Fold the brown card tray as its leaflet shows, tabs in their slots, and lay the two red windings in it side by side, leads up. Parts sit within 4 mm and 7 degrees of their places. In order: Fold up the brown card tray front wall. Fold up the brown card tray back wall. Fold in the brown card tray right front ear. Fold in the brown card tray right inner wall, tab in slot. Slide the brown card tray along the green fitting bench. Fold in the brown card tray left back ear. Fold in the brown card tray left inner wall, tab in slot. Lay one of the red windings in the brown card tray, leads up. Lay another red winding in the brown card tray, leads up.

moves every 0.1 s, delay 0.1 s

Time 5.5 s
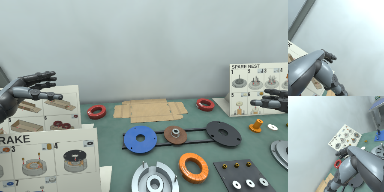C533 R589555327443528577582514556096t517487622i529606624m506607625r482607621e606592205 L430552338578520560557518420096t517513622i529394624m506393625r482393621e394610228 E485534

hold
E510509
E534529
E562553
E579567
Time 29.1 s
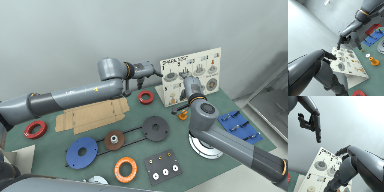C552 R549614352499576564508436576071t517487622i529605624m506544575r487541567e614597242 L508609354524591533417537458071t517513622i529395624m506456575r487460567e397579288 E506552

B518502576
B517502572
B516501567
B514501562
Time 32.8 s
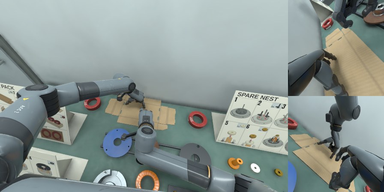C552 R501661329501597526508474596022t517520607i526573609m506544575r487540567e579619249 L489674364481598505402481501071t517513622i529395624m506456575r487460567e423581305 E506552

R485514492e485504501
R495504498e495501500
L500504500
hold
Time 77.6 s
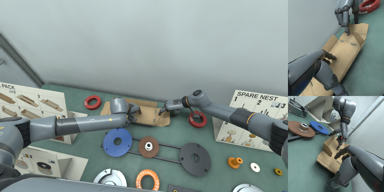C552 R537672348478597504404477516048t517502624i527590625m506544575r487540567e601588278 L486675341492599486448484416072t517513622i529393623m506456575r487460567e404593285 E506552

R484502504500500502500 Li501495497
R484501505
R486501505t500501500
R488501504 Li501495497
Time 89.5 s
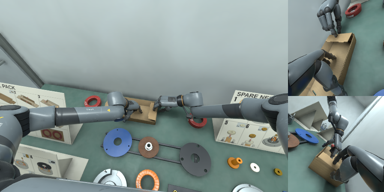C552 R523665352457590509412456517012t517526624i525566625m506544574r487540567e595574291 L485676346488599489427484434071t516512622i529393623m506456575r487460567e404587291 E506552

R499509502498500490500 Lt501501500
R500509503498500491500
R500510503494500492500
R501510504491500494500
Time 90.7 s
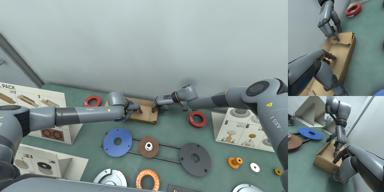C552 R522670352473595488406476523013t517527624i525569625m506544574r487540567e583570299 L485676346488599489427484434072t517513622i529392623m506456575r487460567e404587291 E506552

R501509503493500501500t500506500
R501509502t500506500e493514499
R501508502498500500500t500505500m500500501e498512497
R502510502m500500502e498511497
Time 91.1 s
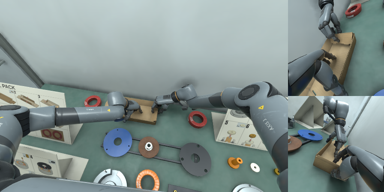C552 R522671353472594482406476524006t517533624i525569626m506544573r487540567e580573299 L485675346488599489427484434072t517513622i529392623m506456575r487460567e405587291 E506552

R502512501t501505498i500492498m500500501r500500499e498512497
R502514501499500499500t501507497i499491497m500500499r500500497e497513497 L499510500497500504500i500496498
R502516501498499498500i499491498m500500499e494513497 Lt500501500
R502518501498499496500m500499499r500500497e492512498 Li500497498
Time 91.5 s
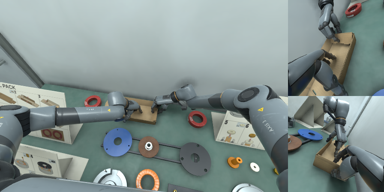C552 R521672353472595483406477523006t517534624i525566624m506545570r487541565e580576299 L485676346488599489427483433072t517512622i529392623m506456575r487460567e405587292 E506552

R503519501497499495500t501508498i500492499m500499499r500500497e491511498
R503521500496499494500t501510497i500492498m500499499r500500497e489511498
R503522500496499493500e489511499 Li500498498
R504522500496499494500t501512497i499492498m500499499r500500498e489512498
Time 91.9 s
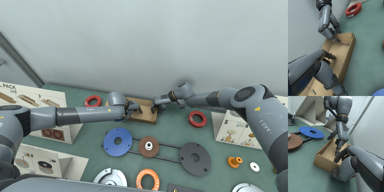C551 R521673354480596482404485521005t517532623i525563624m506545566r487542560e578576300 L485676346487599489428483433073t517513622i529391622m506456575r487460567e405587293 E506552

R504522500496499495500t501514496i499492497r500501498e489513497 Li500499499
R505521500497500497500e492514497 L500510502i500499499
Rt501515496i499492498m500499500r500500499e495514496
Li500499499
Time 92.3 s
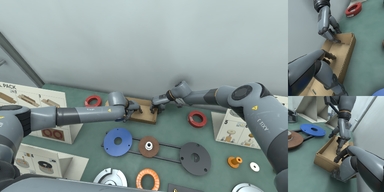C551 R521674354487597481402491520005t517532624i525561623m506546563r486543557e577575301 L485676347487599489428483433073t517513622i529392622m506456575r487460567e405587293 E506552

Li500499499
R506518500t501517495i499491497 Li500499499
R507514500t501518495i499490497 Li500500499
R507510500
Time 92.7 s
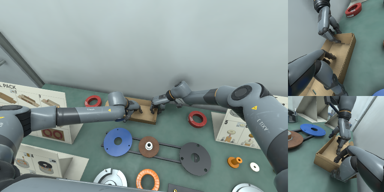C551 R521674354487597481402491520006t517531624i525561623m506546563r486543557e576575301 L485676346488599489427483433073t517513622i529392623m506456575r487460567e405587293 E506552

R507505501
R508502501498501502500
R507500501498501503500 Lt500499500
R505500501499501504500t502515495i499487495m500499500
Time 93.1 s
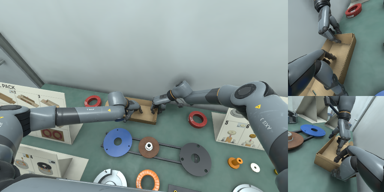C552 R522673352486597479403491521004t516534624i525563625m506546564r486543557e578573300 L486675346488599489427484434072t517514622i529393623m506456575r487460567e405587291 E506552

R503502501 Li500498499
R502504500
R502507500499500499500
R502510500 Lt499497501
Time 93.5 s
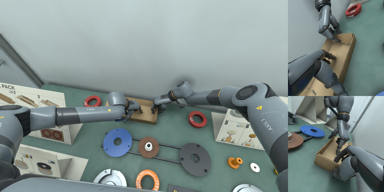C552 R522673353484597480403488521003t516534624i525563624m506545563r486543557e579574299 L485676346488599488427483434073t517514621i529392623m506456575r487460567e405587291 E506552

R502513500498499498500 Li500499499
R502515499 Li500499499
R502517499498500498500 Lt500498500
R501518499497500498500 Li500500499
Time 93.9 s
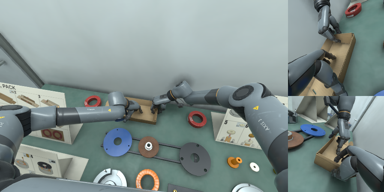C552 R521674354487597480403491521003t517534623i525562624m506545562r486543555e577575301 L485676346487599489427483433072t516512622i529391622m506456575r487460567e405587292 E506552

R502519499e493517495 L497510502497503503500
R502519498e496519494 L497510503497505503500t501500500i500501500
L497510504497506503500t500502499
R502519498 L497509504497506503500t498505498i500502500
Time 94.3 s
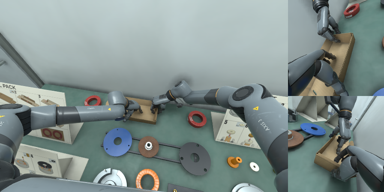C551 R521674354489598481402493520003t517534623i525560623m506545561r486543555e577576301 L485676347487599489425483436073t519514621i529391622m506456575r487460567e405587293 E506552

L496510503497505503500t496504498
Li500502500
Rt501516495i499492497 L497510502t496499500
Lt496499500i500502500
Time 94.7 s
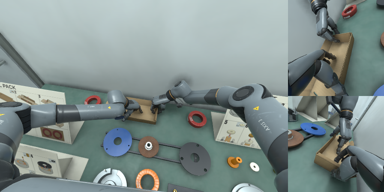C551 R521674354489598481402493520003t517533624i525559623m506546561r486543555e577576301 L484676348486599490422483439079t518519618i529391622m506456575r487460567e405586294 E506552

Lt496499500i500503500
R503518498t501515495r500500501 L497510501497501503500t496499500
R503514499496501503500t501513496i500495498 L498510500497497503500t496499500
R504509499497501505500t501512497i500496499 L499510498497494503500i500503501
R504503499498502509500t501511497i500497499 L499510497497492503500t497499501
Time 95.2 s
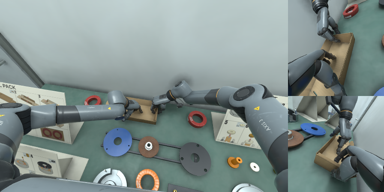C552 R521674354488597481402492520003t517533623i525560623m506546562r486543555e577576300 L485675347487599489425483436079t515520618i529392622m506456575r487460567e405586293 E506552

R505499499498503512500 L499510497497492503500
R505499499499503511500t501510497i500496499 L497510497497495504500t501496502i500502500
R503499500500503508500t501508498i500496499 Lt503495503
Rt501506499
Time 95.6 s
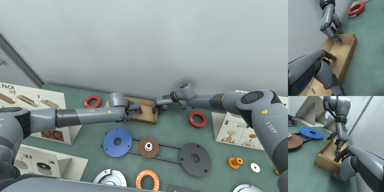C552 R522672352475595482405479523002t517535623i525563624m506545564r486543556e582578296 L486675345489599488430484430076t514517619i529394623m506456575r487460567e404588290 E506552

Rt501504499i500496499r500500501 Lt503497502
R500501501499500501500i500497499m500500501 Li500500499
Rt501502499i500499499m500500502r500499502 Lt501500500
Rm500499503r500499503 Li500500499
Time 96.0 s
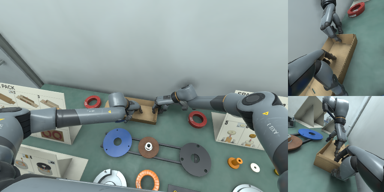C552 R522672352472594482406477524003t517535623i525564624m506545564r486543557e583579295 L486675345489599488430484430071t517513622i529394623m506456575r487460567e404588290 E506552

Ri500497499m500499503r500499503
Rt501504499i499493498 Li500499499
R499502500t501506498i499490497m500501500r500500499 Li500499499
Rt501507498i499489497m500501498 Li500499499
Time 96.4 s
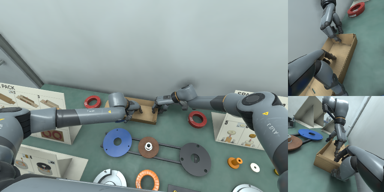C552 R522672352472594482406476524003t517535623i525564624m506544567r487542560e583579295 L486675345489599488430484430072t517513622i529393623m506456575r487460567e404588290 E506552

R499502499t502508498r500501498 Li500499499
Rt502509498m500500498r500501498
Rt502510497i499490497 Li500498499
R499502500
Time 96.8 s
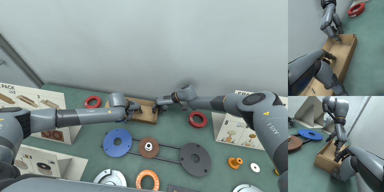C552 R522672352472594482406477524002t517535623i525562624m506545564r486543557e583579295 L486675345489599488430484430072t517513622i529393623m506456575r487460567e404588290 E506552

R500502500t503512496i499487495
R501502501
R502502501t503513496i499486495
hold
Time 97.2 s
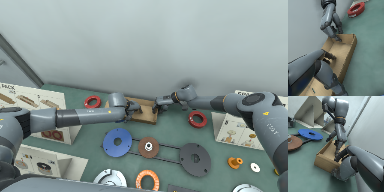C552 R522672352472594482406477524001t517536623i525562624m506545564r486543557e583579295 L486675345489599488430484430072t517513622i529393623m506456575r487460567e404588290 E506552

hold
R501504501 Li500498499
R501507501499500499500
R501510501499500498500
R500513501498499496500 Li500499499
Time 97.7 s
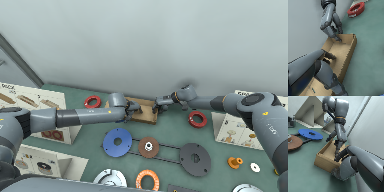C552 R522672352472594482406477524000t517536623i525562624m506545564r486543556e582579296 L485676345489599488430484430073t517513622i529392623m506456575r487460567e404588290 E506552

R500516500497498494500t501514495i499489496
R500519500497498493500
R499521500497499493500
R500522500496499493500 L498510502497501503500i500501500
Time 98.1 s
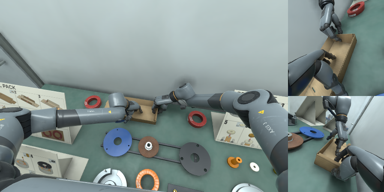C551 R522673354479596482404484522000t517537623i525561623m506545563r486543555e580578298 L485676346488599488431483430073t517513622i529391622m506456575r487460567e405589291 E506552

R500522499495499494500 L497510503497504503500
R501521499495499495500m500500501 L496509504496507503500i500502500
L496509505496508503500i500502500
R501519499 L497509504497506503500i500502500
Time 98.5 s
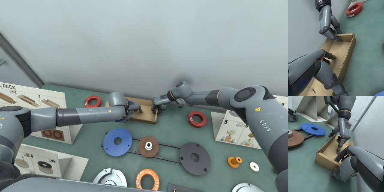C551 R522674354488598481402492520000t517536623i524557623m506545562r486543555e578576300 L485676347487599489428483433073t517513622i529391622m506456575r487460567e405588293 E506552

Li500502500
L497510502t499499500i500502500
Lt498499500i500503500
hold
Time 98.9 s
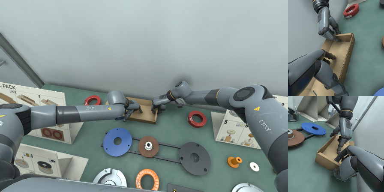C551 R522674354489598481402493520000t517536623i524557623m506545562r486543555e577576300 L485676347487599489425483436074t518514621i529391622m506456575r487460567e405587294 E506552

Lt498498501
Lt498497501
Li500503501
hold
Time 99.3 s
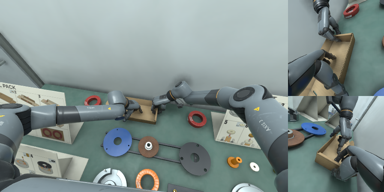C551 R522674354489598481402493520000t517536623i524557623m506546562r486543555e577576300 L485676347487599489425483436073t518514622i529392622m506456575r487460567e405587294 E506552

Rt501508498i500496499m500500501r500500501 Lt498497501
R501517499t500501500i500499500
R501516499t500499500i500501500r500500501 Lt497497500
Rt500499500i500502500m500500501r500500501 Li500504501
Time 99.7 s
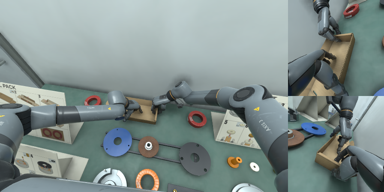C551 R522674354489598481402493520000t517535623i524557623m506546562r486543555e577576300 L485676347487599489425483436072t518513622i529392622m506456575r487460567e405587293 E506552

R502513499t500500499i500503500r500500501
R503505499t500500499i500503500m500500501
R503496500498501500500t500491499i501509501m500500502r500498503 L496509499497498504500t499500500
R502488499502501501500t500482500i502516502m500499506r500498506 L497510496497492504500t499500500
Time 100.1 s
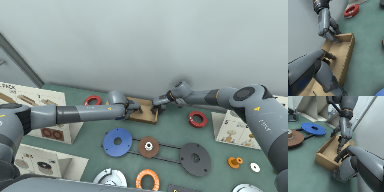C552 R522674353489597480402493520005t517532623i525560623m506546562r486543555e577576299 L485675347488599489424484437070t516511622i529393623m506456575r487460567e405586292 E506552

R501478499506501502500t500479501i502521502m500499509r500498509 L498510494497489504500i500502500
R501472499510501503500t500481501i502521501m500500506r500499508 L497510495497492504500t501501501i500501500
R505473497510502504500t500483500i502520500m500500506r500500506 L498510497t502502500i500500499
R518479494507506502500t500485500i502518500m500499504r500500503 L503510496
